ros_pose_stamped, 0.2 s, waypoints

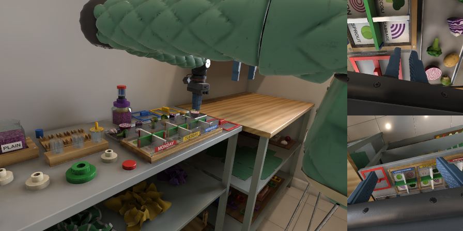R 411 -63 1108, 0 0 -100, 0 100 0, 110. L 668 -162 929, -1 1 -100, 96 -28 -1, 18. Base. Camera 112 603 1164, 65 -71 -29, -72 -69 6
right_pose: {position: {x: 0.4108, y: -0.0625, z: 1.1084}, orientation: {x: 0.000, y: -1.000, z: 0.000, w: 0.001}}
right_gripper: {position: 0.1100}
left_pose: {position: {x: 0.6678, y: -0.1619, z: 0.9285}, orientation: {x: -0.799, y: -0.601, z: 0.001, w: 0.007}}
left_gripper: {position: 0.0178}
base: {forward: 0.0000, left: 0.0000, turn_left: 0.000}

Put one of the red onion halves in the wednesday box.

right_pose: {position: {x: 0.4107, y: -0.0623, z: 1.1089}, orientation: {x: 0.000, y: -1.000, z: 0.000, w: 0.001}}
left_pose: {position: {x: 0.7022, y: -0.2054, z: 0.9266}, orientation: {x: -0.844, y: -0.537, z: 0.002, w: 0.004}}
base: {forward: 0.0001, left: 0.0000, turn_left: 0.000}
